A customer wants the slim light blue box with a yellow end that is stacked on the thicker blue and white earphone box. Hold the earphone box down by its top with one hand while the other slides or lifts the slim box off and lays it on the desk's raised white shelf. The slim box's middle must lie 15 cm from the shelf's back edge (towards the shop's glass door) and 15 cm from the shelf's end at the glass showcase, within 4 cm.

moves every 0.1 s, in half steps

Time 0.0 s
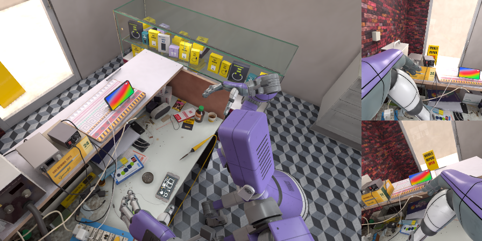C552 R544656391434555448433490574096t515488623i521606624m504606625r487607622e605695437 L488645290495567574594527481096t515512623i521394624m504394625r487393622e536685220

hold
Rm500498500
Ri498500500m500481499r500489501
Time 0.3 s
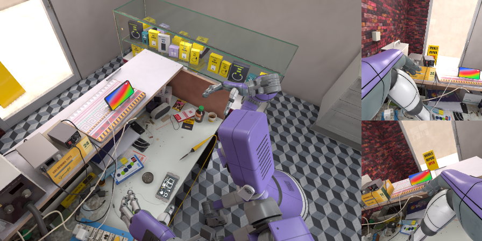C552 R544656391434555448433490574096t515488623i521606624m504604625r487606622e605695437 L488645290495567574594527481096t515512623i521394624m504394625r487393622e536685220

Ri496500500m500456485r500458494
Ri495500500m502445462r502437467
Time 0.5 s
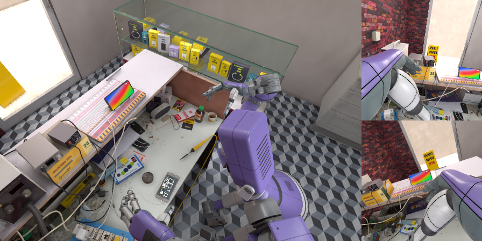C552 R544656391434555448433490574085t515488623i518605624m504571617r487576620e605695437 L488645290495567574594527481096t515512623i521394624m504394625r487393622e536685220

Rm502460457r503450448
Ri498500500m502483470r502479458
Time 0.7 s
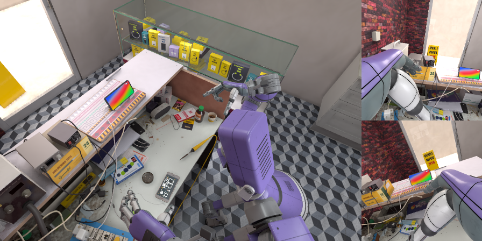C552 R544656391434555448433490574072t515488623i516604624m506545585r490540580e605695437 L488645290495567574594527481096t515512623i521394624m504394625r487393622e536685220

Rr501497480
Rm500499494r500499493
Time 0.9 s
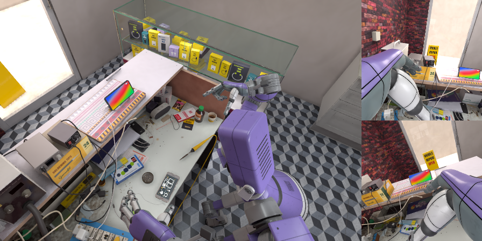C552 R544656391434555448433490574071t515488623i515605624m506543579r490540570e605695437 L488645290495567574594527481096t515512623i521394624m504394625r487393622e536685220

Ri500499500m500500495r500500495 Lr500501500
R493504501t500506501i500494501 L498506504t500496501i500505501m500505500r500505500
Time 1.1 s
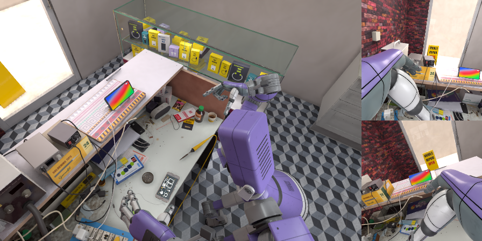C552 R544656391434555448433490574071t515488623i515604624m506543575r490540567e605695437 L488645290495567574594527481096t515512623i521395624m504394625r487394622e536685220

R484510502500498497500t500511501i500489501 L495516509498500501500r500505500
R467522506501498492500t500512501i500486501 L489532522497502505500t500496501i500505501m500505500r500505500
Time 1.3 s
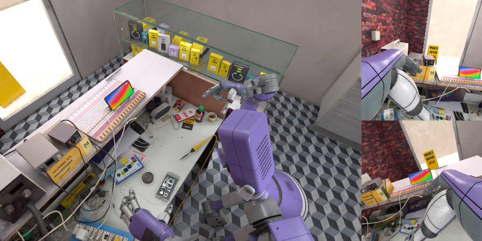C552 R542657392436556448432491573058t515496624i515596625m506543574r490540566e604696438 L487647292495568573594528481095t515508624i521399625m504398625r488398622e536686220

R445536511501496489500t500513500i500486500 L482550532493504508500t500493500i500505500m500505500r500505500
R427548512502494486500t500513500i500487500 L477568541490504510500t500494500i500505500m500505500r500505500
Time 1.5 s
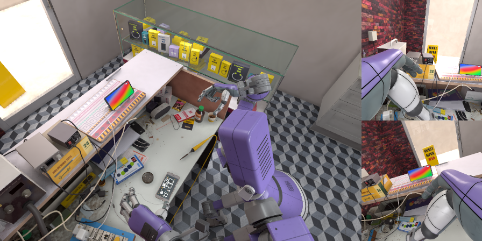C552 R535662393439559447431494572046t515504624i516587625m506543574r490540566e600697440 L485654296494570571593531478087t515504624i521403626m504401625r488401622e535689220

R419552513500494484500t500511500i500494500e454514516 L474578548490504513500t500495500i500504500m500505500r500505500
R416554513502496483500t500506500i500496500e470510511 L474580551490504513500t500495500i500504500m500505500r500505500
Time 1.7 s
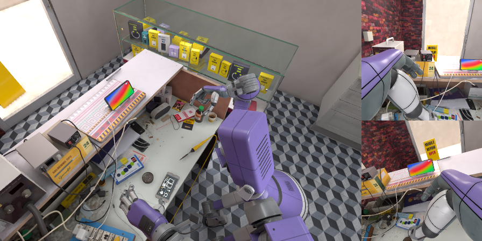C552 R526668394445563445429498570037t515511624i516582625m506543574r490540566e594699442 L482663301491572568591534476082t515501624i521405626m504404625r488404622e533694221

R416556510502496483500i500496500e476506509 L474582551490504513500t500494500i500505500m500505500r500505500
R419554511503496485500t500510499i500488499m500500498r500501498e473502508 L473580550492504512500t500495500m500505500r500505500
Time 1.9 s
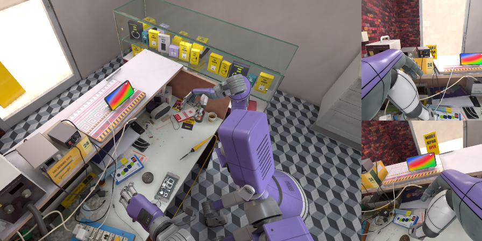C552 R517674395450567445427502568034t515512624i516579625m506543574r490540566e592699443 L479671306488574566589538473074t515497624i521409625m504408625r488408622e532699222

R419556508502496486500t500501500i500498500m500501500r500501500 L473582550492504512500t500495500i500504500m500505500r500505500
R420558505502496486500i500504500m500500501 L473582552490504513500t500495500i500505500m500505500r500505500
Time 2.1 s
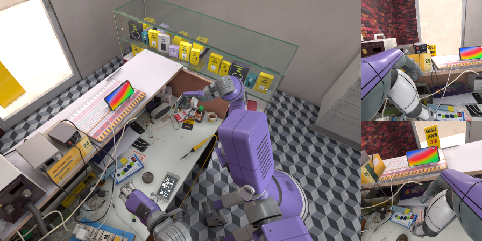C552 R509680396455570444426506567029t515516624i516576625m506544573r490541566e588699444 L476681312486576563586541470069t515495624i521411625m504411625r488411622e531704224

R423562502503498488500r500499501 L474582551490504513500t500495500m500505500r500505500
R424568501503498488500 L473584552490504513500t500495500i500505500m500505500r500505500
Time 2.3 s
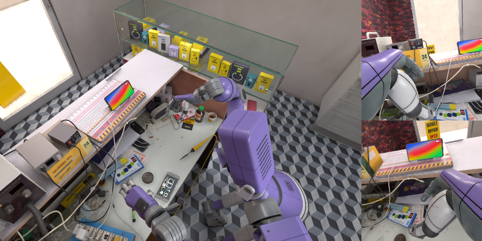C552 R500688396460572444425509566034t515513624i515580625m506543575r490540566e586698444 L473690318483578561584544467063t515492624i521414625m504414625r488414621e529709227

R429570497503498490500 L474582551490502513500t500495500i500505500m500505500r500505500
R433572497504500492500 L476580550492502512500t500496500i500505500m500505500r500505500
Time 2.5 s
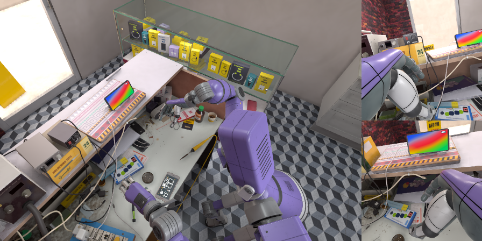C552 R493695396463574444425512565034t515513624i515581625m506543575r490540566e583696445 L470699323480579558581546465057t515489624i521417625m504417625r488417622e528714230

R438574493504502492500 L476576547492504512500t500496500i500505500m500505500r500505500e493536523
R440578489503502495500 L473578547490504513500t500496500i500505500m500505500r500505500
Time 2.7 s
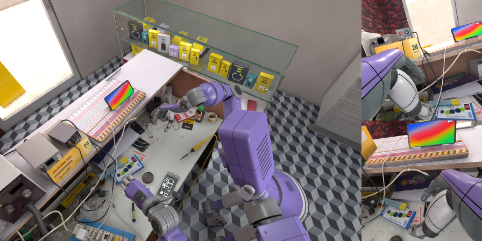C552 R486704395465576445426513566034t515513624i515581625m506543575r490540566e579695445 L467707328477580555578549462051t515487624i521420625m504420625r488420622e527718233

R443582486503502498500 L473580550490504513500t500496500i500505500m500505500r500505500
R448584485503504498500e458500502 L474582551490504513500t500496500i500505500m500505500r500505500
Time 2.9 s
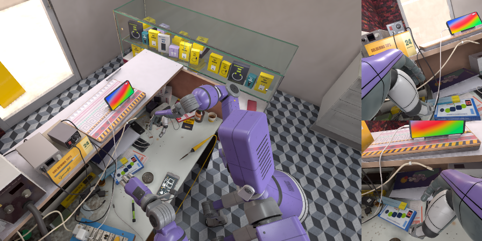C552 R480713393466577446426513566034t515513624i515581625m506543575r490540566e575694446 L464716334474581553575551458046t515484624i521423625m504423625r488423622e526722237

R449584481506504498500e448506503 L474582551490504513500t500496500i500505500m500505500r500505500
R448582480506504498500 L474582551490502513500t500496500i500505500m500505500r500505500
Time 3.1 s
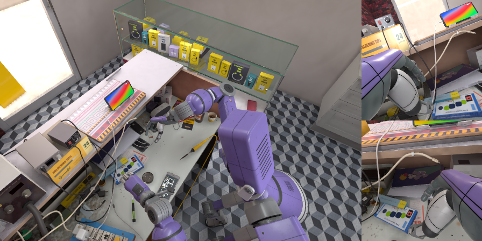C552 R475722391467579449427513567034t515513624i515581625m506543575r490540566e569695446 L461725339471582550572553455040t515482624i521427625m504427625r488427622e525727241

R447580481506504498500 L474584551492502512500t500496500i500505500m500505500r500505500
R441578480507506499500 L474582551493504513500t500496500i500505500m500505500r500505500
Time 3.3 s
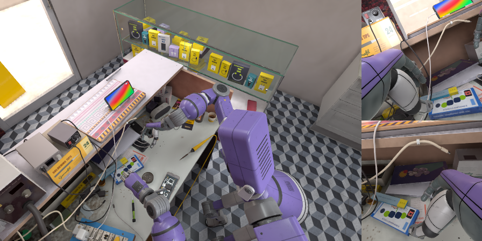C552 R469731389467580451428512568034t515513624i515581625m506543575r490540566e562696445 L458734345468582547569554453035t515479624i521430625m504430625r488430622e525731246

R435576480508506501500 L474582551491504515500t500496500i500505500m500505500r500505500
R430570479510504500500 L474578548490504513500t500496500i500505500m500505500r500505500
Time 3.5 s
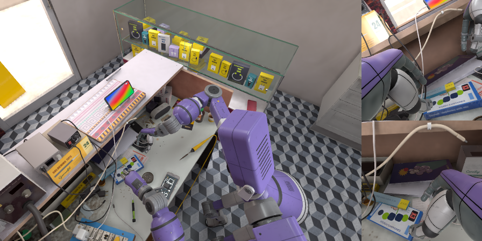C552 R462739387466582454429510570034t515513624i515581625m506543575r490540566e553698444 L455743350465582545566556449029t515477624i521433626m504433625r488433622e525735252

R424564481509504498500 L478570543492502512500t500496500i500506500m500505500r500505500e499520544
R425556483509504498500 L483554534493502508500t500495500i500506500m500505500r500505500e499514534
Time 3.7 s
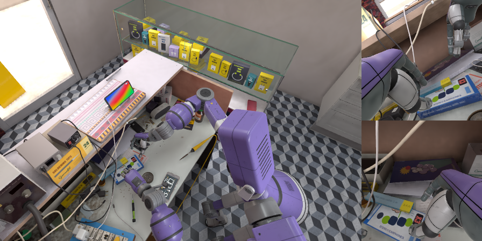C552 R454746384467584457430508571034t515513624i515581625m506543575r490540566e544701441 L453751355462582543563557447023t515475624i521437626m504436625r488436622e525738257

R429546485510504500500 L489536522497502505500t500495500i500506500m500505500r500505500e500510523
R443532489509504498500 L495518509t500495500i500506500m500505500r500505500e503508513
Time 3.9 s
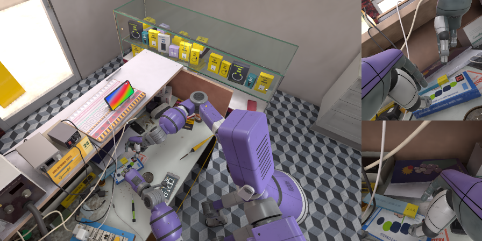C552 R446750383467585460430506571034t515513624i515581625m506543575r490540566e536705438 L452754356461582542561557446017t516472624i521440626m504439625r488439622e524739259

R459522494 L498506504498500501500t500495500i500506500m500505500r500505500e502504506
R479510499503502500500 Lt499495500i500506500m500505500r500505500e500500503
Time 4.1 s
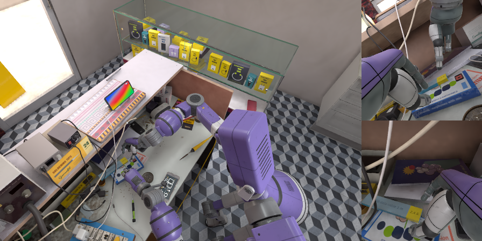C552 R443752382467586461431506572034t515513624i515581625m506543575r490540566e532707435 L451754357461582542561557445010t516469624i521444626m504442625r488443622e525739260

Lt499495500i500506500m500505500r500505500
Lt500495500m500505500r500505500
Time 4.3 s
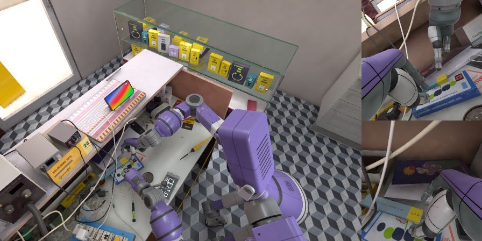C552 R442752382467586462431505572034t515513624i515581625m506543575r490540566e531707435 L451754357461582542561557445004t515466624i521447626m504446626r488446622e525739260

R500500500 Lt500495500i500503499m500505500r500504500
Lt500495500
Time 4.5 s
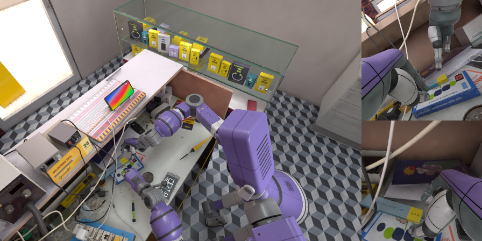C552 R442752382467586462431505572034t515513624i515581625m506543575r490540566e531707435 L451754357461582542561557445000t515463625i521450625m504449626r488448622e525739260

R497502500 L497504502t500495500
R493506498 L492508506t500497500
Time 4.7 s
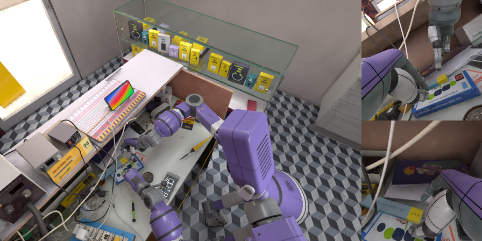C552 R442752382467586462431505572034t515513624i515581625m506543575r490540566e530707435 L451755357461582542561557446000t515460625i521449625m504450626r488449622e525739261

R487512493 L484516515t501488496i499507498m500503498
R477516487 L476524524t503475488i499516493m500507496
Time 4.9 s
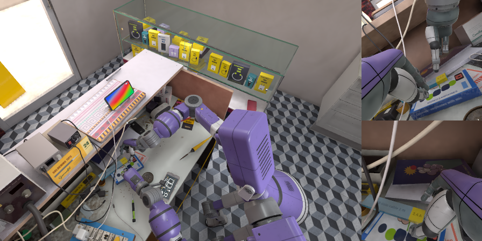C552 R440754381467586462431505572034t515513624i515581625m506543575r490540566e529708434 L449757359461582542561557445000t515458624i520449626m504451625r488449622e524739263

R473520486 L474528525501502502500t504473487i499517493m500508496
R474522487 L477528523t503483493i501512495m500504498e491490530
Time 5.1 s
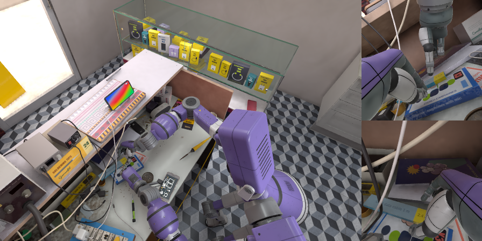C552 R437756380467586462431505572034t515513624i515581625m506543575r490540566e526709432 L446760362461582542561558445000t513457623i517448626m503452624r488449622e523739267

R474520487 L484526518t503493497i504507498m501501500e492488522
R474520487500502500500 L490522510t502500499i503503499m501499500e496494514
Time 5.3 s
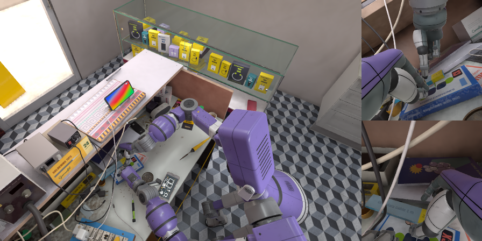C552 R434759378467586462431505572034t515513624i515581625m506543575r490540566e524711430 L445763364461582542561558445000t515457623i521449626m504451625r488449622e522737269

R478516489 L497520502t501500499i501502499m500499500e499500506
R485510491 L500520500e500500503
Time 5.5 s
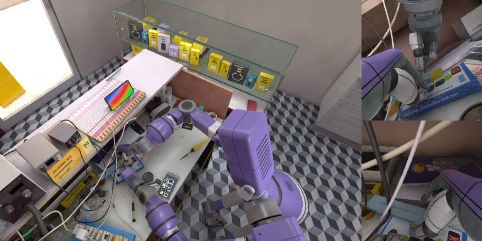C552 R432760377467586462432506573034t515513624i515581625m506543575r490540566e522712428 L444764364460581543560558445000t515458623i521448626m504450625r488449622e522737270

R492506493 L500516500
L500516500t502485493i499511495m501505497
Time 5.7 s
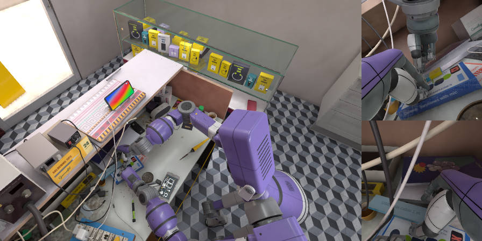C552 R432761377467586462432505573034t515513624i515581625m506543575r490540566e521712427 L444765364460581543560558445000t515456622i522448626m504450625r488449622e522737270

R498502501 L498516501t504473485i498520490m501510495
Lt505469480i497523488m501511494
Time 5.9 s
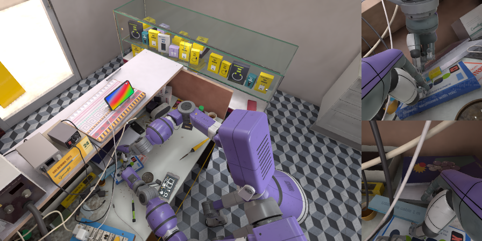C552 R432761377467586462432505573034t515513624i515581625m506543575r490540566e521712427 L444765364460581543560558445000t513453621i521449625m503451624r488449622e522737270

L499512498t505474485i497521490r500504500
Lt505480490i499518492m503509497
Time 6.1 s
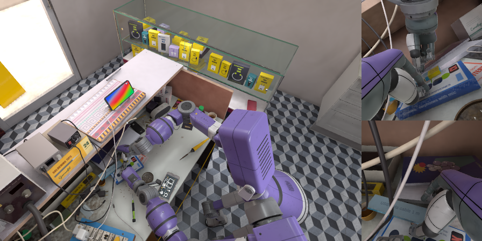C552 R432761377467586462432505573034t515513624i515581625m506543575r490540566e521712427 L444765364460581543560558445000t513452620i521450625m502452623r488451622e522737270

Lt504485493i499515494m503507498
Lt503489496i499512495m501506498
